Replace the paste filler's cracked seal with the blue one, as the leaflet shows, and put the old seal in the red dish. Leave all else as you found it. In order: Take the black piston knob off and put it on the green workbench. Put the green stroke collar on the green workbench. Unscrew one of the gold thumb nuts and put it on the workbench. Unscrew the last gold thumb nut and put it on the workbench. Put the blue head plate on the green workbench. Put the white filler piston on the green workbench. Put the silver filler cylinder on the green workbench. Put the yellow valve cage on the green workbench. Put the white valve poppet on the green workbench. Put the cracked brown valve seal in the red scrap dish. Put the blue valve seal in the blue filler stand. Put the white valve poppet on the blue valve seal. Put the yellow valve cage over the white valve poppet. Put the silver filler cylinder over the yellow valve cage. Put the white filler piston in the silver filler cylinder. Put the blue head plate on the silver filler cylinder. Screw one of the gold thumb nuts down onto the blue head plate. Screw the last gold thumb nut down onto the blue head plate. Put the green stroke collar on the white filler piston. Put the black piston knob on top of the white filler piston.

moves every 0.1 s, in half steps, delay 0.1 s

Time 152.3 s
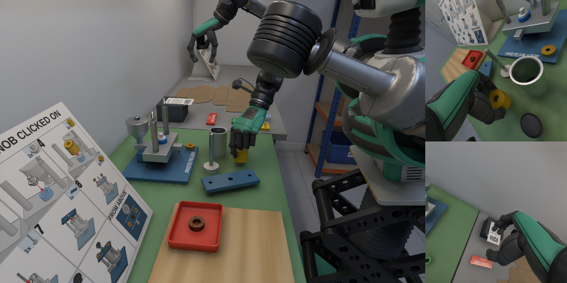C527 R496542479500600500404500527042t515518624i524575625m506576625r490540566l478539559e589523514 L526597414500600500564500577024t515481624i515427625m506456564r490459557l479459552e532515358

L486430500
L470416498
L452414499
L434426500
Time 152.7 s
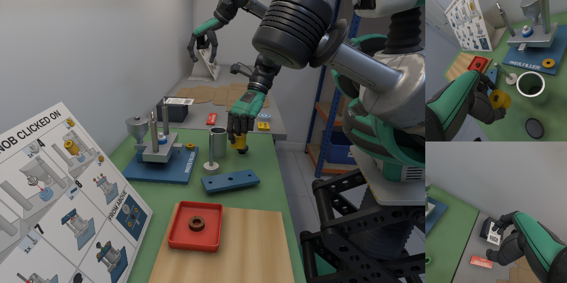C527 R496542479500600500404500527042t515518624i524575625m506576625r490540566l478539559e589523514 L523583414500600500564500577025t515481624i515427625m506455562r490458556l478458551e533509354

L418440498e507486490
L408454500500498500500e504494499
L401466501e501500510
L398472501
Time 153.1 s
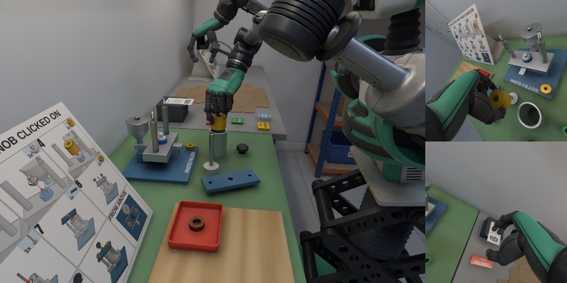C527 R496542479500600500404500527042t515518624i524575625m506576625r490540566l478539559e589523514 L506570415501600500563500577025t515481624i515427625m507455562r490458556l478458551e535507352

L400474499
L401478498
L402480499
L415490501
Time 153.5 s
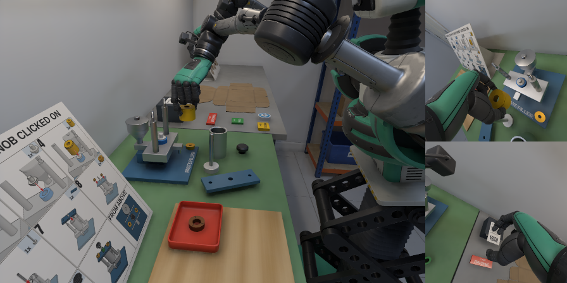C527 R496542478500600500404500527042t515518624i524575625m506576625r490540566l478539559e589523514 L484564415501600500563499578025t515481624i515427625m507455562r490458556l478458551e534509356

L435506502500500503500
L456528501
L473546501e494524514
L484552501e494520508
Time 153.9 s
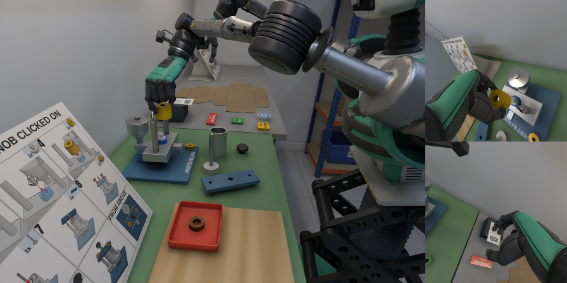C527 R496542479500600500404500527042t515518624i524575625m506576625r490540566l478539559e589523514 L469565415501600500563499578025t515481624i515427625m507455562r490458556l478458551e533515363

L494544503
L500528500
hold
hold
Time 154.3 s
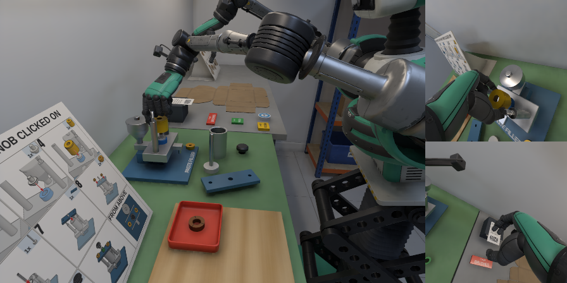C527 R496542479500600500404500527042t515518624i524575625m506576625r490540566l478539559e589523514 L467574415500600500563500578025t515481624i515427625m507455562r490458556l478458551e532519364

L501498501
hold
L500504500
L501510499
